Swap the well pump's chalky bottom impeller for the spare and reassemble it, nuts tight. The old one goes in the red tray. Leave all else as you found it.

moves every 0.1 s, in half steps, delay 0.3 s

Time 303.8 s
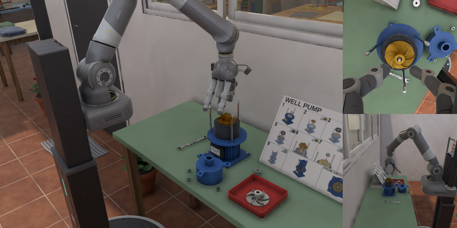C527 R546656575500600500443500417036t500470676i530618663m500529678r470623659e465533595

Rt500481506i500494505m500520505r500491507
Rt500462506i500481512m500541504r500484511
Rt500449501i500477514m500548500r500477515
Rt500453495i500482510m500543495r500475513
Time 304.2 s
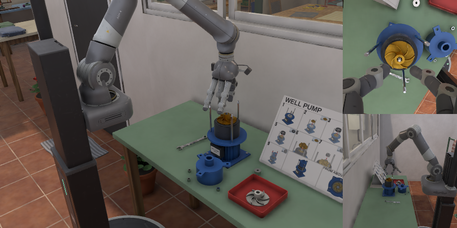C527 R546656575500600500443500418045t500465678i530620661m500534680r470621660e465534595

Rt500468494i500493503m500527495r500482509
Rt500483495
Ri500504497
Rt500498499i500499498m500500499r500498501
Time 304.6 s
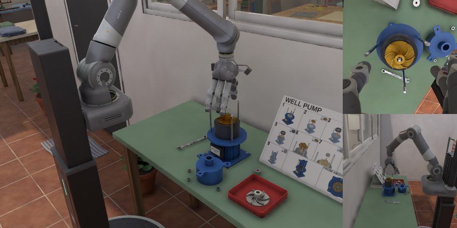C527 R546656575500600500443500418140t500419680i530593679m500582680r470597675e465534595

R493506483500486500500t500507499i500491498m500491500r500490500
R482518456500462500500t500511499i500488498m500488500r500487500
R476528429500440500500t500510500m500489500r500489500
R472534415500428500500t500509499i500492498m500490499r500489499
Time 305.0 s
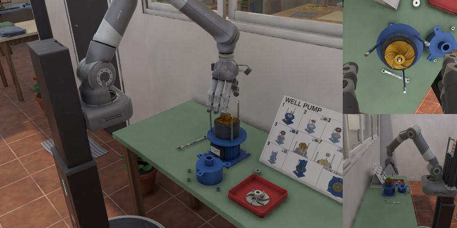C527 R546656575500600500445500417152t500409676i530589680m500589678r470590678e465533594

R477538410500424500500t500507500i500490500m500489500r500489500
R483542408500422500500t500507500i500489500m500489500r500489500
R497548411500422500500t500507500i500488500m500488500r500488500
R517552419500422500500t500507500i500489500m500489500r500488500
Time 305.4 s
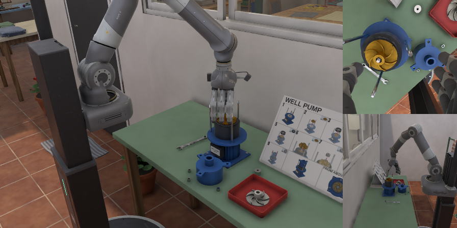C527 R541663559500600500489500401130t500421676i530575678m500575678r470574678e469532583

R546552439500422500500t500507499i500489500m500489500r500488500
R570548464500422500500t500508499i500488500m500488500r500488500
R585548488500422498500t500509499i500489500m500488500r500488500
R589548503500422498500t500510500i500488500m500488500r500488500
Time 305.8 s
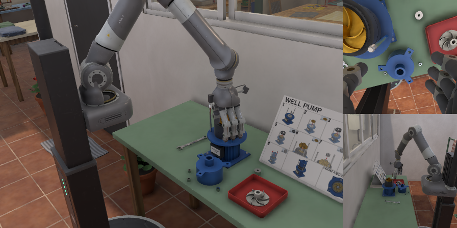C527 R544675539499600500554501416106t500430677i530560678m500560678r470559678e480538570

R584556510500422498500t500510500i500488500m500488500r500488500
R574570510500422498500t500511500i500488500m500488500r500488500
R556582508500422498500t500511500i500488500m500488500r500488500
R539590507499422496500t500510500i500488500m500488500r500488500
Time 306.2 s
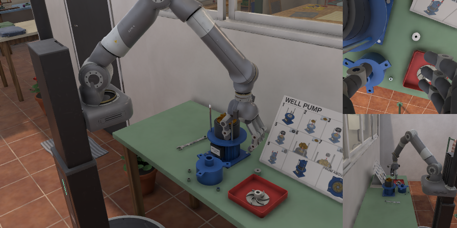C527 R561684538499600500589501454086t500438676i530548678m500547678r470546678e494551562

R525586505499432496500t500512500i500489500m500494500r500495500
R513574504500448498500t500512500i500494500m500494500r500495500
R505546503500468498500t500512500i500496500m500496500r500497500
R500518502500486498500t500512500
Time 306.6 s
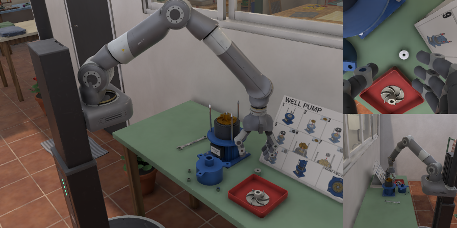C527 R572703539499600500599501511060t500450676i530534678m500534678r470533678e504567555

Rt500504500m500499500r500499500
Rt500503499i500497499m500497499r500497499
Rt500504500i500499500m500499500r500499500
R500514500500504498500t500504500i500498500m500498500r500499500
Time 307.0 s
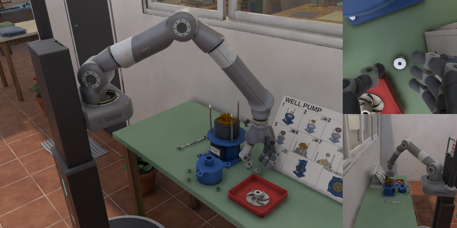C527 R573711539499600500595501532043t500463676i530529678m500529678r470529678e506571553

R498532500500508498500t500508498i500497499m500497499r500497499
R498540500500506500500t500503500i500501500m500501500r500501500
R500532500t500503500i500499500m500499500r500499500
R500518500t500500501i500502501m500502501r500502501
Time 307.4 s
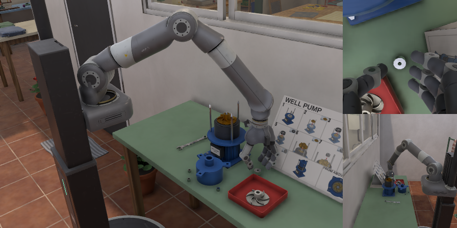C527 R573713539500600500596500530038t500466676i530528678m500528678r470528678e507573553

R498506500
Ri500502500
Ri500502500m500502500
Ri500500501m500499500r500499500
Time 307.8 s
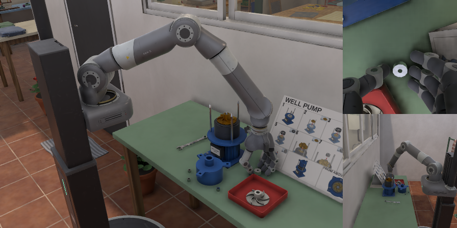C527 R573719539500600500596500528034t500469676i530527678m500527678r470528678e509576553

Rt500509500i500494500m500495500r500491500
Rt500510500i500490500m500495500r500490500
Rt500506500i500494500m500495500r500495500
Rt500505500i500495500m500499500r500496500
Rt500501499i500500499m500498499r500499499
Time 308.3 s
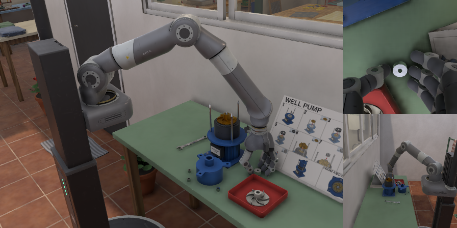C527 R572719539500600500596500528026t500475676i530522678m500524678r470521678e508576553

Rt500504498i500499499m500497499r500498499
Rt500506498i500498499m500495499r500497499
Rm500496499
hold
Rm500495499
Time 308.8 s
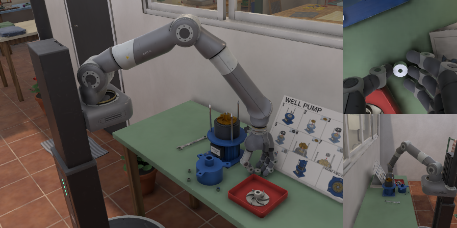C527 R572719539500600500596500528025t500476675i530520677m500524678r470519677e509576553

Rt500505499
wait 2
R500482502
R500450502
R500420502
R496402503t500505499i500499500m500493498r500499500
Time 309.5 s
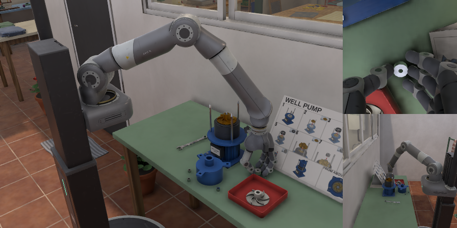C527 R572718540500600500596500528024t500477675i530518677m500525678r470517677e508575553

R496396503500496502500
R495396505500488502500
R493396509500462502500
R492396511500432502500
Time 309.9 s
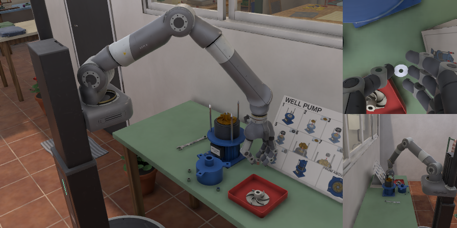C527 R572698540501600500596499529024t500478676i530518677m500525678r470516677e501561555

R490398514500414502500
R488400518500410500500
R483404525500410502500
R476406532500410502500
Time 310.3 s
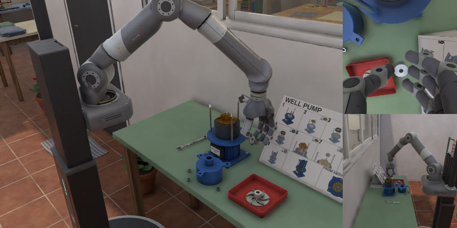C527 R570678542501600500579499561024t500478676i530517677m500525679r470516677e490548553

R471414540500408502500
R463424552498408502500
R455442565498410502500
R446462576500410502500
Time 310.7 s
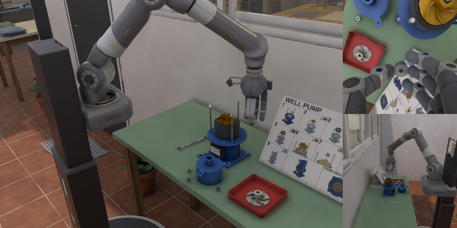C527 R566657548501600500523499597024t500478676i530517677m500525679r470516677e479537551

R441486581500408502500t500505498i500499500m500492498r500499500
R441506581500408502500
R453534567500414502500
R470562545500422500500
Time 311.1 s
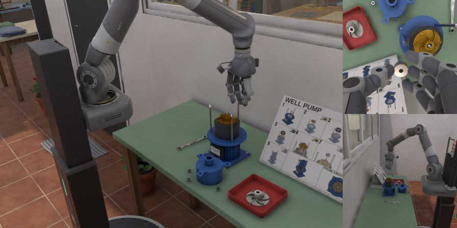C527 R556646562501600500455500589024t500478676i530517677m500525679r470516677e468530554

R485572522502446500500
R493562507502478502500
R498538500
R500514500
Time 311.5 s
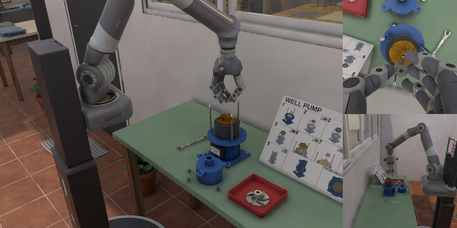C527 R547658575501600500410501544023t500478675i530517677m500525679r470515677e469530554

hold
hold
R500500500
R502502500
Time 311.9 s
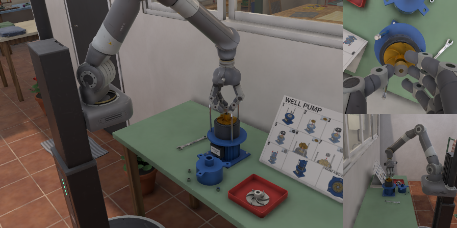C527 R546663575500600500409500542023t500478675i530517677m500525679r470515677e472532553

R502506500
R502508500
R500508500
R500508500
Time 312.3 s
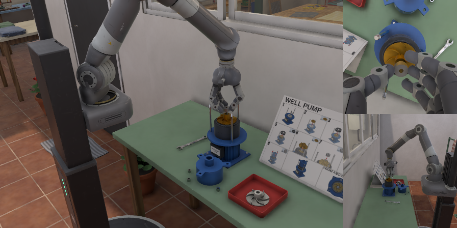C527 R547663575500600500409500542023t500478675i530517677m500525679r470515677e473533553

R500508500500502498500
R500504500500516498500
R500502500500532500500
R500502500500550500500
